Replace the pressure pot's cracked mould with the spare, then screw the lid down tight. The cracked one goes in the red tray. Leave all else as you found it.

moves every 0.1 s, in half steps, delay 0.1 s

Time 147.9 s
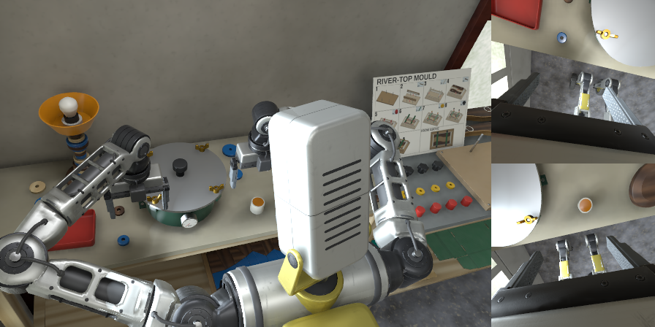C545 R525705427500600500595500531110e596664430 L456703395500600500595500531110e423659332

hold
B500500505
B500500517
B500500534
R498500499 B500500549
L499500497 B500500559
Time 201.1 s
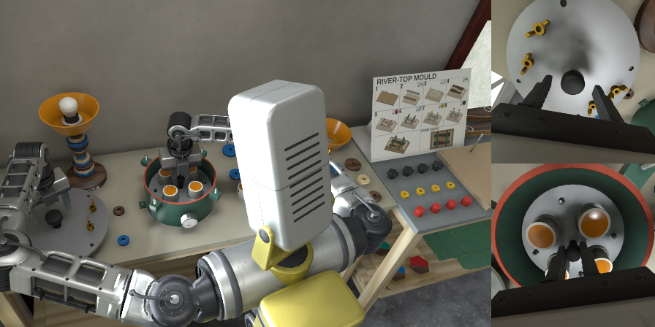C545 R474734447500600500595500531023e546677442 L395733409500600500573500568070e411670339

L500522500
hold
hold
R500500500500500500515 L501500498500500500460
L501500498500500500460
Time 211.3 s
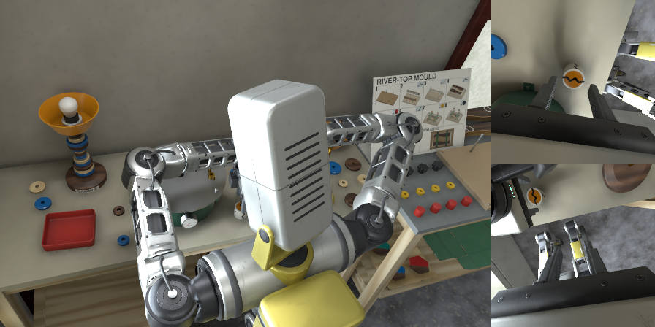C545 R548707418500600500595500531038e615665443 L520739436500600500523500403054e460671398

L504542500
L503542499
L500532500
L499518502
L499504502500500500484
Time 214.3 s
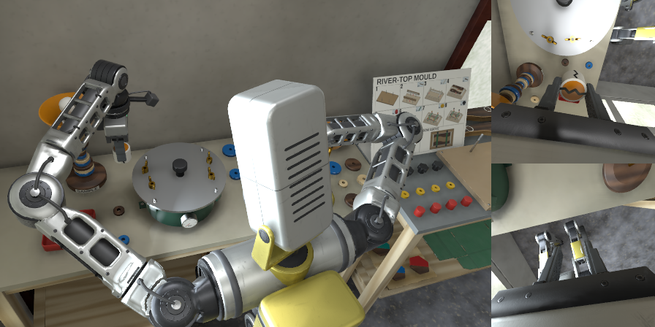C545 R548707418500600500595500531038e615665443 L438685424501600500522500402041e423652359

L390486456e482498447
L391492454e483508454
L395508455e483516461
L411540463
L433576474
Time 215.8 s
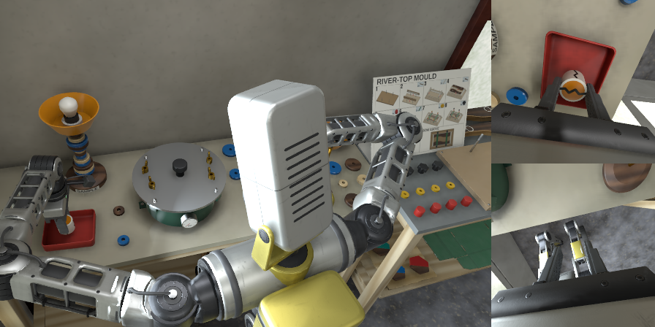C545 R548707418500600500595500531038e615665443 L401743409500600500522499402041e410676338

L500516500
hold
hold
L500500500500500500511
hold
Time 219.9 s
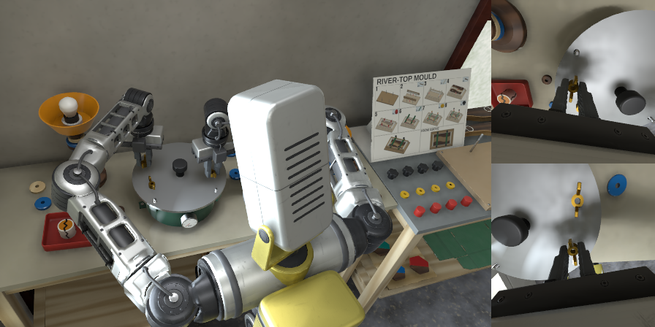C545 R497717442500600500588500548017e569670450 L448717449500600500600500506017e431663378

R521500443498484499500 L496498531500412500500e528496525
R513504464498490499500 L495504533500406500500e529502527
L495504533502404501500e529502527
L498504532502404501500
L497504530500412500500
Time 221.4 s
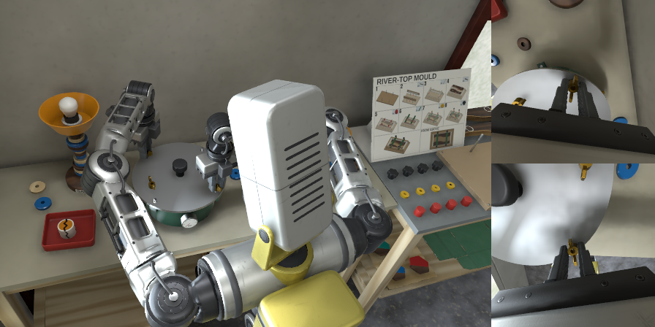C545 R500721433500600500584500555017e570671450 L447721461500600500531500595017e443665388

R500504500500584500500e501488498 L500504500500584500500e498502499
R500502500500602500500 L500502500500602500500
R500502500502598501500 L500502500500598500500
R500502500500562500500 L500500500500560500500
L500500500500520500500
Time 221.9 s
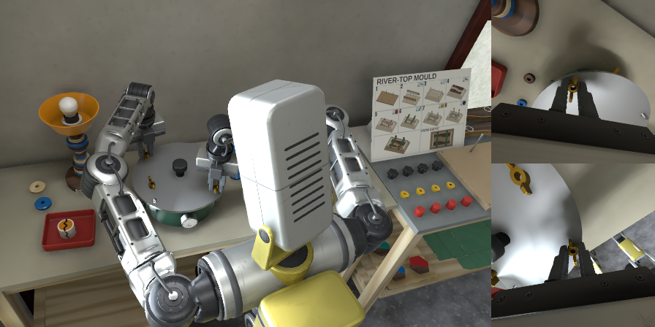C545 R500722433500600500599500483017e571669450 L447722461500600500588500548017e442667388

hold
hold
R500502500500500500529 L500502500500500500529
hold
hold
hold
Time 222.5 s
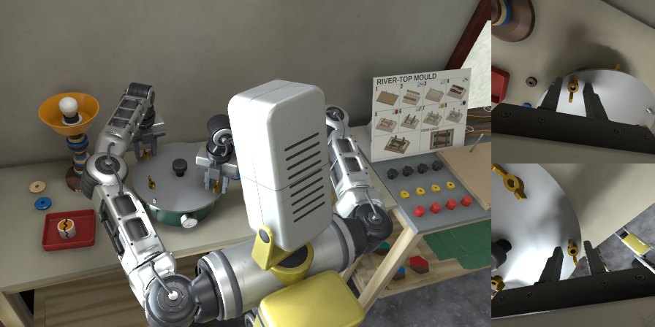C545 R500722433500600500598500478047e571669450 L447722461500600500589500545047e442667388

R513496511500496500500 L497494483500496500500
R533490532500490500500 L493488454500490500500e456476458
R550488531500486500500 L481488448500488500500e452476452
R553494506500486500500 L463494462498486499500e466490465
R540498477500486500500 L453500491498486499500
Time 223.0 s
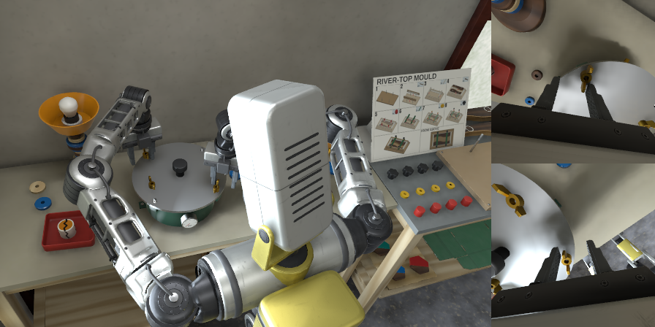C545 R507720438500600500599500485047e578669451 L445720453499600501587500550047e435664382

R523500453501486498500 L452500521500484500500
R497500447501486498500 L470500543500484500500
R470500456498484499500 L494502553500486500500
R455500483498484499500 L524502538500486500500
R454502517500486500500 L548502517502486501500
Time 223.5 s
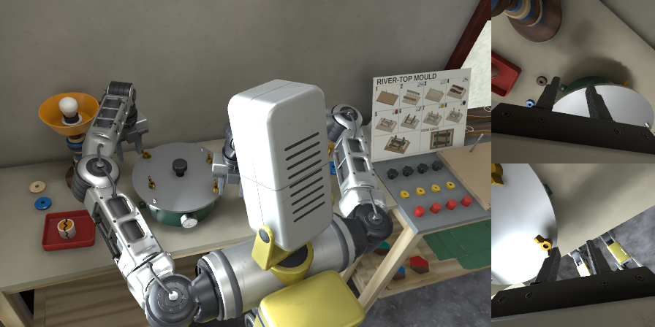C545 R509720428500600500600500498046e578669451 L436720459501600500579500561046e440667387

R466502543499486502500 L554500491502486501500
R488500561499486502500 L549500464500486500500e467474468
R515500556502486501500 L528500447498486499500
R538500536502486501500 L495500446500486500500
R547502505501486498500 L466500465500486500500
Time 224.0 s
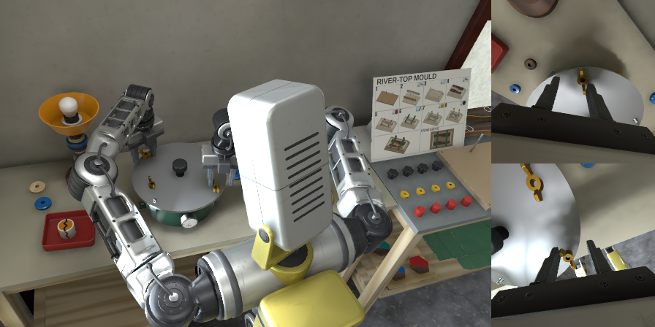C545 R504720438500600500599500512046e575670451 L447720454500600500570500572046e436663383

R544502475501488498500 L449502491498486499500
R525500454500486500500e512494499 L451502518498486499500
R499500448498486499500e486490497 L464502542500486500500
R473500460498486499500 L494500548500486500500
R453500486500486500500 L528500538500486500500
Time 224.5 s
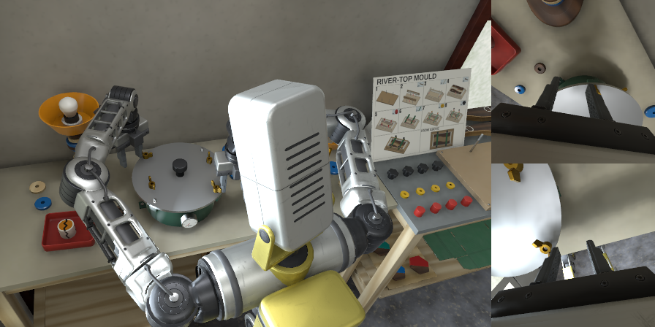C545 R511721432500600500597500525046e581670451 L437721455500600500560500580046e436665383

R450500516500484500500 L548500519501486503500
R460500545500484500500 L558500490502486501500e495478491
R485500559499486502500 L550500466501486498500e472474471
R513500555501488503500 L527500449501486498500
R535502533502486501500 L494500453500486500500
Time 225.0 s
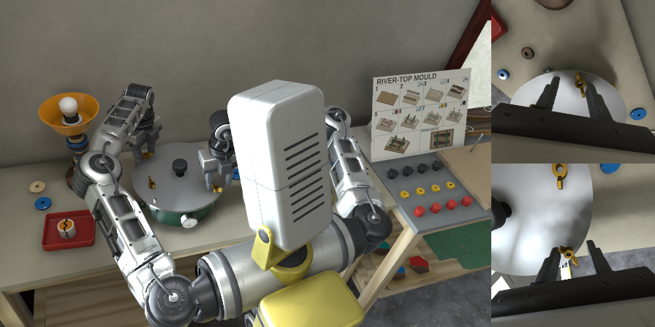C545 R502721438500600500592500539046e573670451 L448721456500600500548500588046e438663385

R547500503501486498500 L465500467498486499500
R544500475500486500500 L451500492498486499500
R525500452500486500500 L448500519500486500500
R500502449501486498500 L464500538499484502500
R471500464500486500500 L495502547500484500500
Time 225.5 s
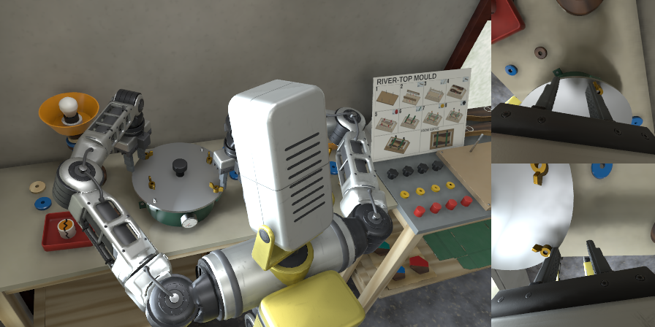C545 R512721436500600500586500551046e582671452 L441721451500600500536499593046e433663379

R454500489498486499500 L528502538500486500500
R445500518498484499500 L553502519500486500500
R456500541499486502500 L561502494502486501500e504482497
R481500557501488503500 L554500471502488501500
R510500552502486501500 L526500455500486500500
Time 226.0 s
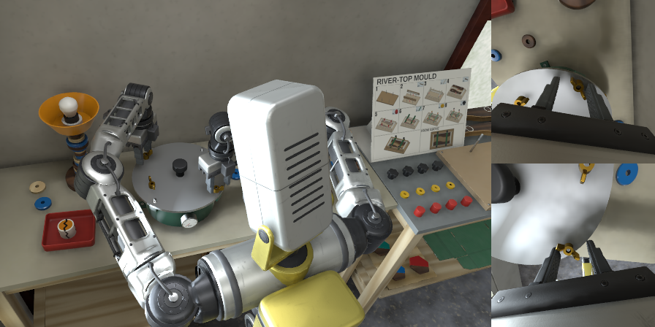C545 R501721436500600500578500562046e572672451 L448721458500600500522500598046e440663386

R536500531500486500500 L490500453499486497500
R549500504500486500500 L463500466498486499500
R549502473500486500500e541494502 L447500490500486500500
R528502456500486500500 L450500516500486500500
R498500450500486500500 L464500538499484502500
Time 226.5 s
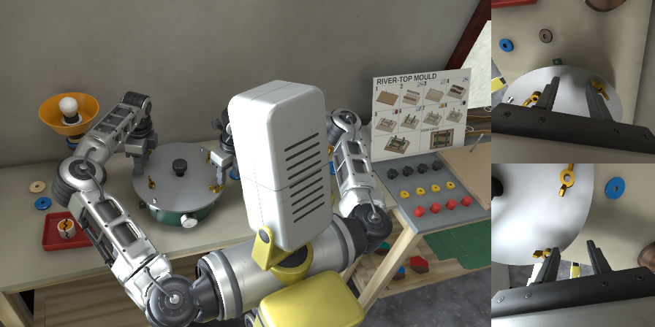C545 R509721441500600500569500572046e581672452 L445721449500600501509499600046e432661378

R468500465501486498500 L500502547499486502500
R449500486498484499500 L531502542500486500500
R444502515498484499500 L553502524500486500500
R453504542500486500500 L563504498502486501500e508484502
R476506526501490503500 L538506494502490501500
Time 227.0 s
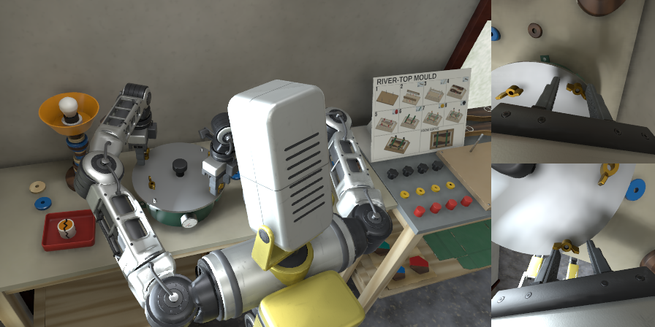C545 R502721435501600500558500581046e572672451 L447721458500600500495500600046e441664387

R504508478 L484508514
R513506460 L462508524
R509504478
hold
L500498500500500500500
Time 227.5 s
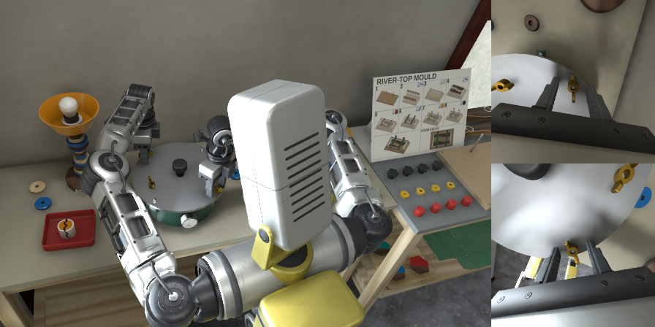C545 R500723433500600500554500584046e571673451 L447723460500600500490500600046e443665388

hold
hold
R500500500500500500460 L500500500500500500460
R500500500500500500460 L500500500500500500460
R500500500500500500468 L500500500500500500474
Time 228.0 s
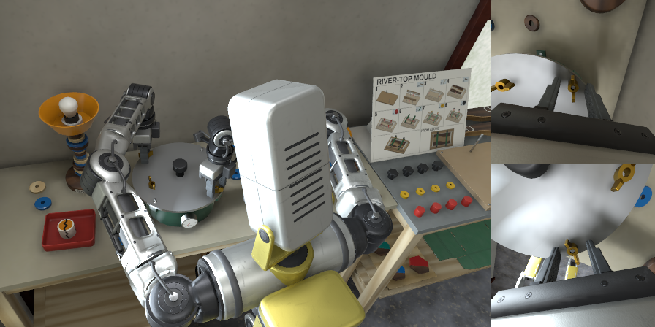C545 R500723433500600500554500584033e571673451 L447723460500600500490500600026e443665388

hold
R500498500501520498500 L500500500500520500500
R500498500500556500500 L500500500500556500500
R500500500500580500500 L500500500500578500500
R500500500500586500500 L500500500500586500500e501500503
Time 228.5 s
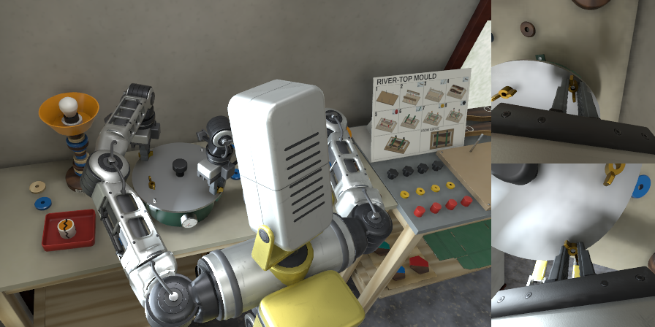C545 R500723433500600500570500571016e570672451 L447723461500600500510500599016e442666388

R500500500500586500500 L500500500500588500500
R500500500500586500500e501486498 L500500500500588500500
R500500500500588500500 L500500500498586499500
R502498501500588500500 L500500500500586500500
R502500501500588500500 L500500500500590500500
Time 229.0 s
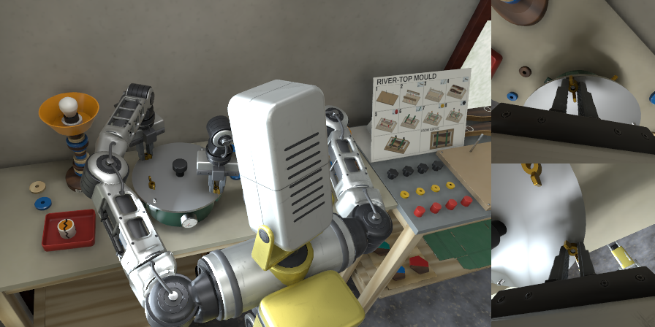C545 R500723433500600500600500505016e570670450 L447723461500600500575500566016e442667389

R500500500500590500500 L500500500500590500500e502500501
R500500500500572500500 L500500500499572502500
R500500500500538500500 L498500499499538502500
hold
hold
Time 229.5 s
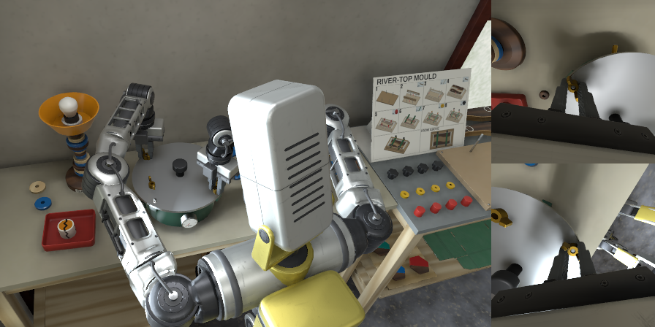C545 R500723433500600500580500440018e571669450 L447723461500600500600500504019e442668389

R502500501500508500528 L500500500500508500528
hold
hold
hold
R498494499 L501496498500504500500
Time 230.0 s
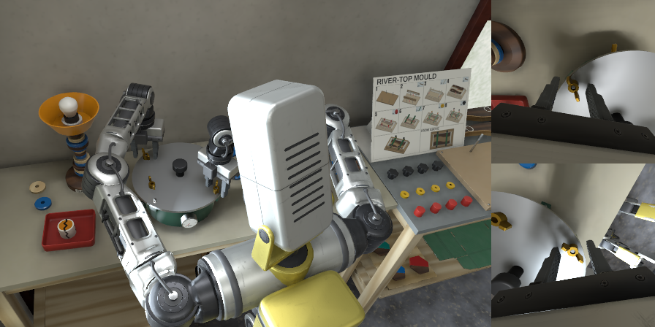C545 R501723433500600500578500438046e571669450 L447723461500600500600500501047e442668389

R497470501 L502468496500508500500
R497446505500496500500 L501444494500518500500
R492448534500470500500 L504456482500550500500
R484464570500440500500 L510482471500582500500e473484473
R478488591501422498500 L511498468500596500500e467490471
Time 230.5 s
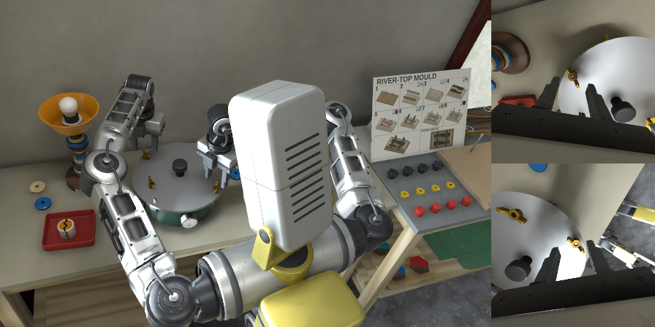C545 R500714437500600500584500445046e571665449 L448714459500600500598500480047e441664387

R478506596501416498500 L512500466500598500500e467498471
R479514588500424500500 L510500465500598500500e470502474
R482512574500438500500 L510502465500600500500e473500473
R491508542502464501500 L512500466500600500500
R497502514502488501500 L512500466498598499500
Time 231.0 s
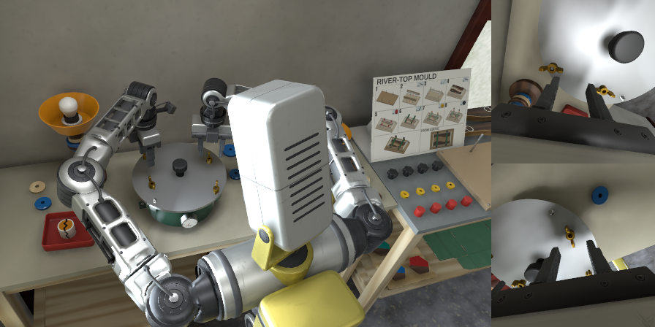C545 R494714460500600499599500512046e564669449 L451714449500600501542501409047e432663379

L512502466498598499500
L510502465500598500500e480502477
L510502465500598500500e482498478
L512500466500598500500e482504478
L512500466500600500500e483508480
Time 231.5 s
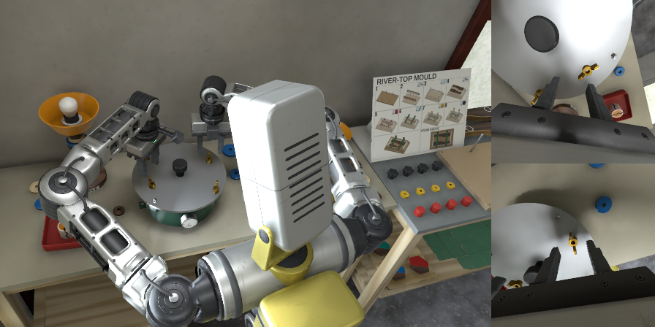C545 R494714462500600500599500517046e564669449 L454714439500600500451500413047e426664373

L511500468500592500500e486504482
L505500480500556500500e492504489
hold
L500502500498502499500
hold
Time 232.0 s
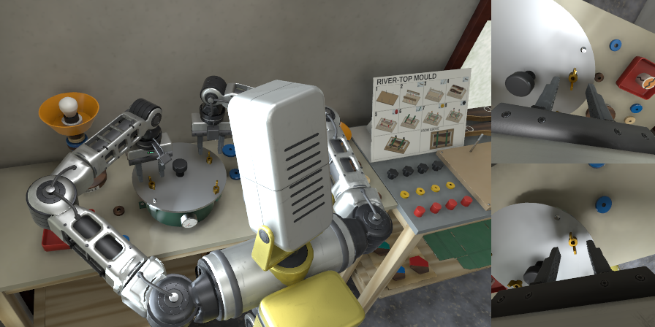C545 R494714462500600500599500517046e564669449 L456714433500600501409500459047e423665369

hold
R499522497 L500520500500494500500
R499540497 L500540500500488500500
R500542500500498500500 L500540500
R500530500 L500528500
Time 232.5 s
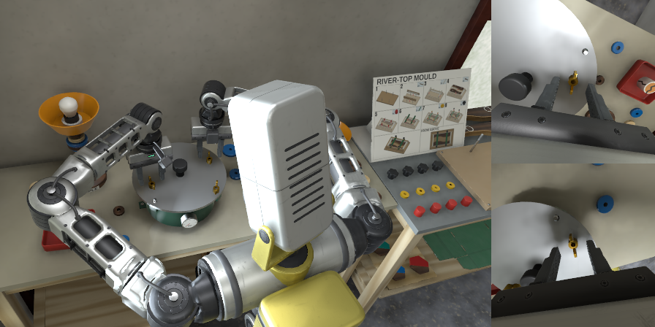C545 R494719462500600500599500517046e564671449 L456719433500600500411500455047e423668369

R501516498 L500516500
R500506500500500500460 L500506500500498500460
R502500501500500500460 L500500500500498500460
R500498500500500500460 L500500500500500500460
R500498500500500500483 L500500500500500500483
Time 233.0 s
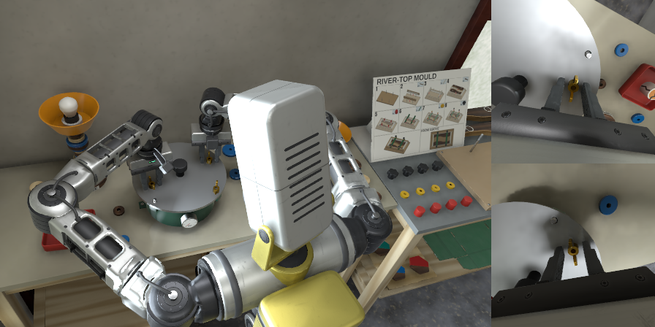C545 R494723462500600500598500518018e565673449 L456723433500600500411500454017e423669369

L500496500
R500488500 L500486500
R499476502 L501472498502498501500
R495474511 L503468490502484501500
R489480519500498500500 L505470480500464500500e497478488
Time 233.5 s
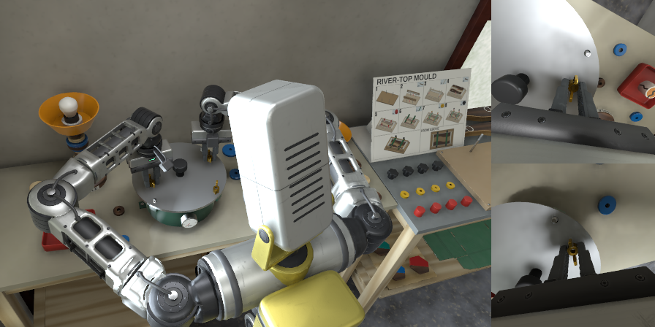C545 R494720462500600500598500518017e565672449 L456720433500600500412500453017e423668369

R483484530500496500500 L511486468498440499500e494480481
R480488537500496500500 L515500456498422499500e488488474
R477496542502496501500 L515506452500418500500
R478502540503496499500 L512504457500424500500
R486504524500496500500 L508502475498454499500
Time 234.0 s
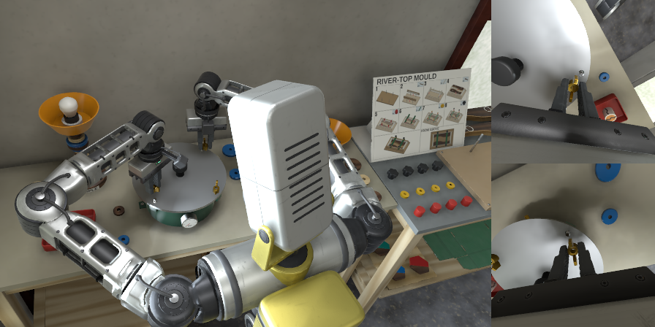C545 R489717470500600500598500521017e557670446 L459717423500600501452500412017e420664363

R496502509500498500500 L504500493498484499500
hold
L500500500
R499500497
hold
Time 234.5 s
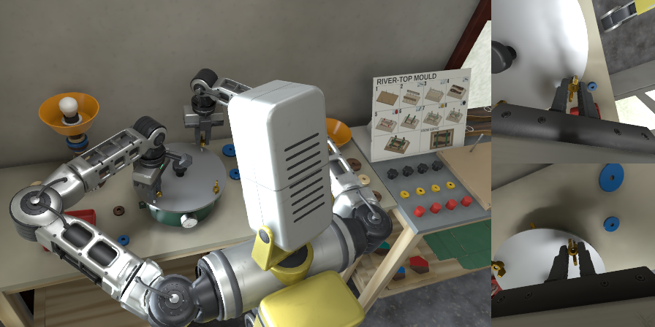C545 R487717474500600500597500522017e553671445 L460717420500600500471500404017e419664361

R500504500 L500504500
R500514500 L500514500
R501520498 L500520500
R500522500 L500522500
R500516500500524500500 L500516500500524500500
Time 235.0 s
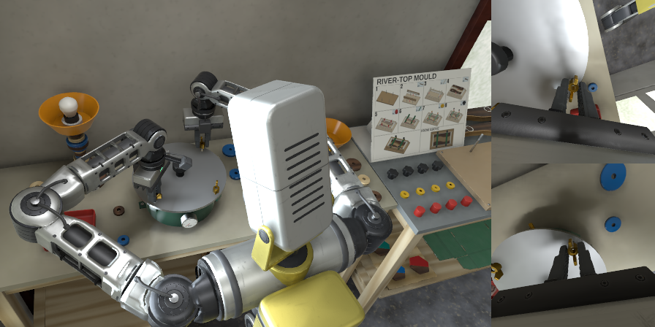C545 R487720473500600500597500522017e553672445 L460720420500600500471500404017e419666361

R500508500500566500500 L497508501500566500500e498504499
R500502500502594501500 L497502501502596501500e500500500
R500500500500604500500 L497502501502604501500
R500500500499582502500 L497502501500580500500
R500500500500538500500 L498502499500538500500
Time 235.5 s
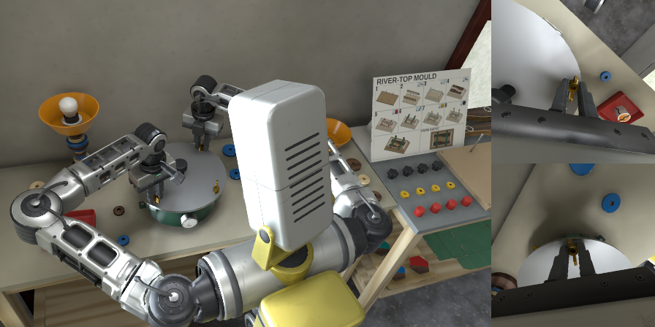C545 R487722473500600500592500460017e553673445 L460722420500600500420500440017e418667361

R500500500500510500500
hold
hold
R500500500500498500529 L497502501500500500529
hold
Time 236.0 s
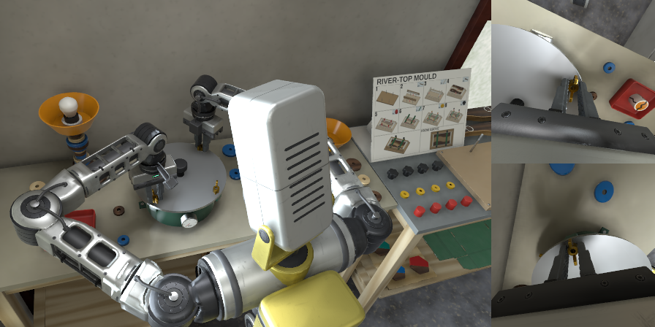C545 R487722473500600500584500445017e554673445 L460722420500600500411500455017e418668361

R500500500500500500500 L500500500500498500500
hold
R515496505500498500500 L499496484500496500500
R543490517500492500500 L493490454500492500500
R556488512500486500500 L482488445500488500500
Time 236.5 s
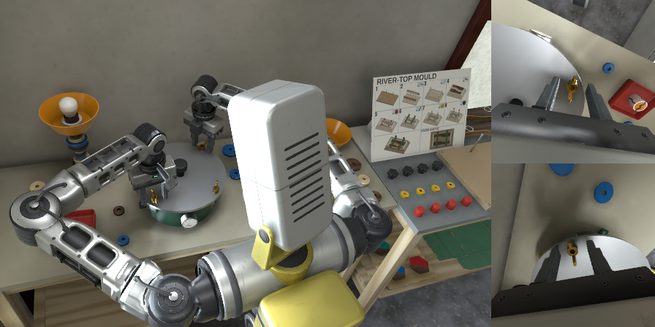C545 R489722474500600500584500446046e555673446 L460722419500600500412500453046e418668360

R551494487500486500500 L466494461500486500500
R529500463500486500500 L455500492500486500500
R505502449498486499500 L452500521500484500500e500496496
R477502451498486499500 L468502542499484502500
R455502469498484499500 L494502553499486502500
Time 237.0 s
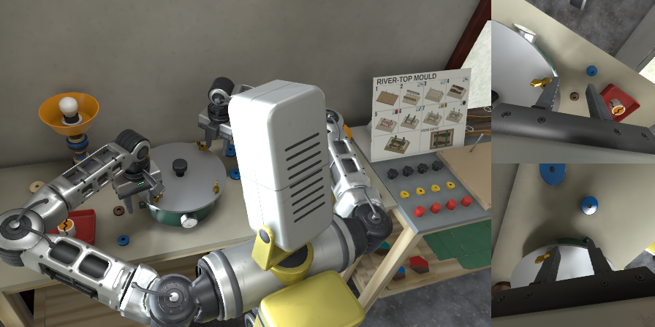C545 R498720469500600500590500457046e568672450 L451720413501600500418501443046e414668351

R453500500500484500500 L523500540500486500500
R462500533500486500500 L545500517500486500500
R482500551500486500500 L554500491502486501500
R510502561500486500500 L548500461500486500500
R535500551502486501500 L526500446501486498500
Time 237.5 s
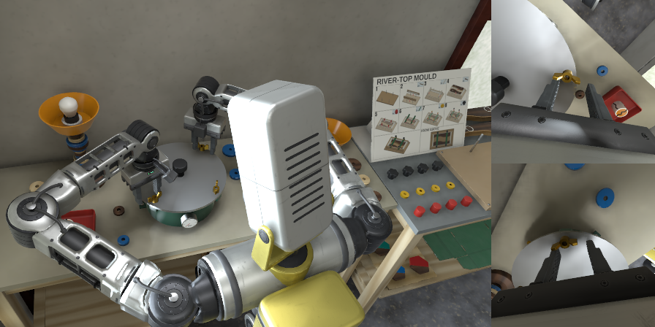C545 R489720471501600499596499471046e556672447 L457720420499600500427500432046e418667359

R550500525502488501500 L497500447501486498500
R546500489502488501500 L470500465500486500500
R534500461501486498500 L451502492497486501500e489498468
R508500448500486500500 L450502520498486499500
R477500451498486499500 L466500543500486500500
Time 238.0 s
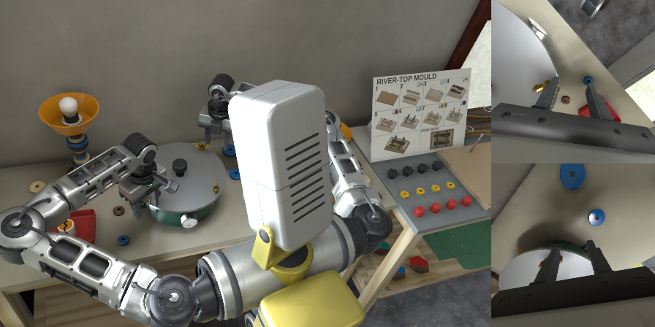C545 R499721474500600501599500483047e567672450 L455721410500600500437500423047e414668350

R459502471498484499500 L494500548499486502500
R452502503500486500500 L525500539500486500500
R460502532500486500500 L547500518502486501500
R479500557500486500500 L558502490502486501500
R506500561500486500500 L550502466500486500500
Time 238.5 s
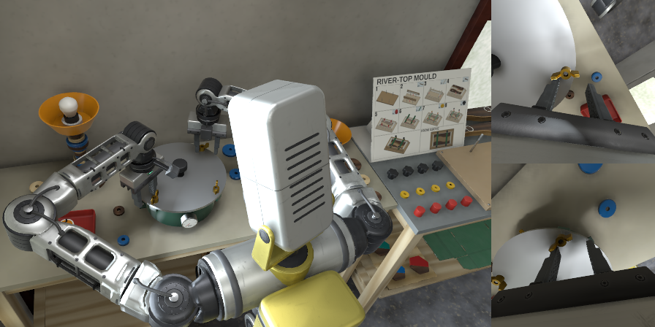C545 R491721469500600500600500496045e558672447 L454721419500600500447500415046e417667358

R532500549502486501500 L529500450501486498500
R545500517502486501500 L494498453501486498500e486494460
R547500485500486500500 L465500467498486499500
R534500461500486500500 L451500492497486501500
R508500446500486500500 L448500519499486502500
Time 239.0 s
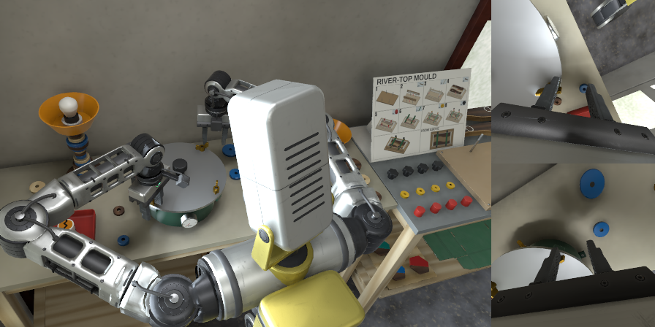C545 R498721478500600500599500511047e563673449 L459721409500600501460501408047e415666352

R481500453498486499500 L466502539500486500500
R459500475498486499500 L497502547500486500500
R451502505500486500500 L528500538500486500500
R454502535500486500500 L553500519502486501500
R476500555500486500500 L558500495502486501500
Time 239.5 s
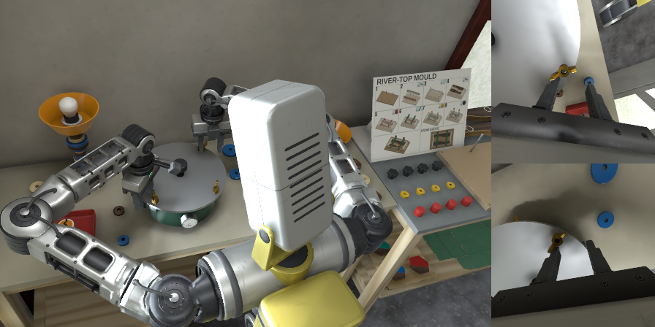C545 R492721470500600500597500524045e561673448 L455721417500600500473500404045e417667357

R504500560502486501500 L551500469500486500500e504488502
R529500545502486501500 L525500454500486500500e493490479
R546500516500486500500 L492502452500486500500
R547500485500486500500 L466502465498486499500
R536500458500486500500 L447500490498486499500
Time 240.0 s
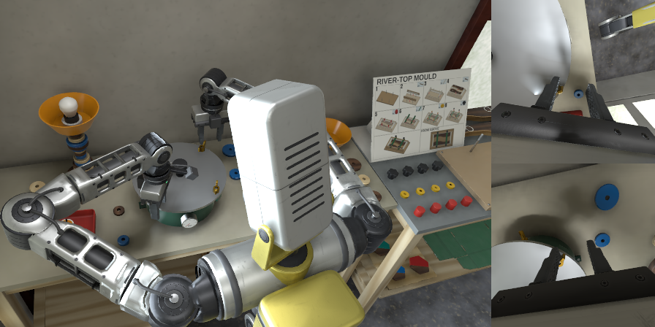C545 R494721482500600500593500537047e558673447 L463721410499600501486501401047e416665355

R510500447500486500500 L449500518500486500500
R481500453500486500500 L466500539500486500500
R458502477498486499500 L500500547500486500500
R446502505498486499500 L531500542500486500500
R453502533500484500500 L553502524500486500500e523486544
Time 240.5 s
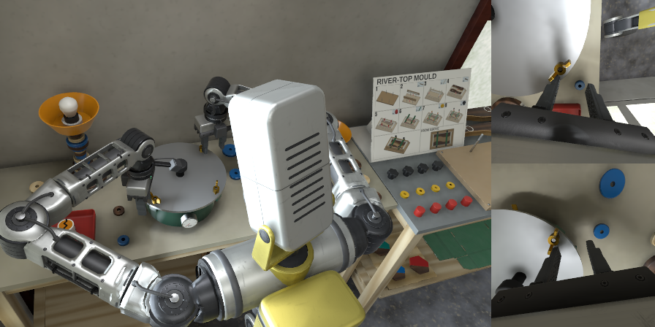C545 R494721472500600500587500549045e563673449 L455721415500600500500500400045e416666354

R471504555500486500500 L561504498502486501500
R488506534500490500500 L537506493502490501500
R494508479 L485508513
R499506457 L464508523
R501504476 L478504514
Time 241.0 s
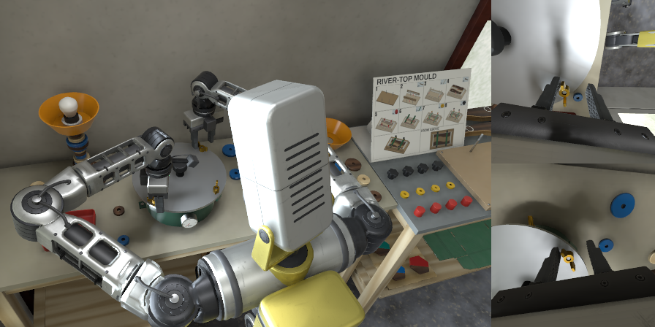C545 R487722477501600500581500558046e551674445 L463722418499600501510501400046e419665361

L494500504500500500500
R500500500
hold
R500500500500500500460 L500500500500500500460
R500500500500500500460 L500500500500500500460
